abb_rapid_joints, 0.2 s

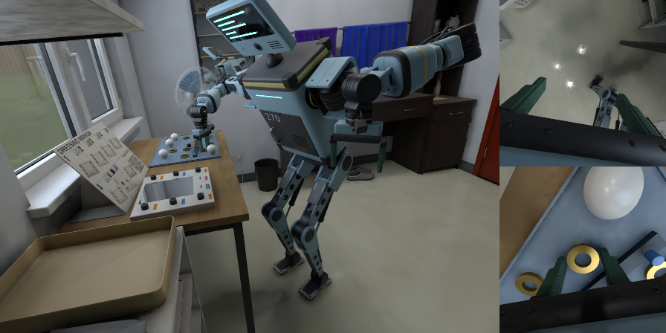R joints 111 103 -103 131 -105 72 -89, 289 -463 21, 0 -1 -100, 86 50 -1, 53. L joints 83 125 -55 141 -75 76 -134, 237 460 172, -1 1 -100, 41 -91 -1, 110. Torso joints 361. Base. Camera 840 856 474, -50 -78 -39, -82 57 -9
T_ROB_R: MoveAbsJ [110.6,102.9,-103.3,131.5,-104.5,72.2,-89.4], vmax, fine, tool0;
T_ROB_R: g_MoveTo 52.7;
T_ROB_L: MoveAbsJ [82.7,124.5,-55.3,141.2,-75.4,76.4,-134.5], vmax, fine, tool0;
T_ROB_L: g_MoveTo 110.0;
Set_torso [361.1];
Set_base [0.0,0.0,0.0];

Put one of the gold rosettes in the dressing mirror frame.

T_ROB_R: g_MoveTo 37.6;
Set_base [-0.1,-0.1,0.0];
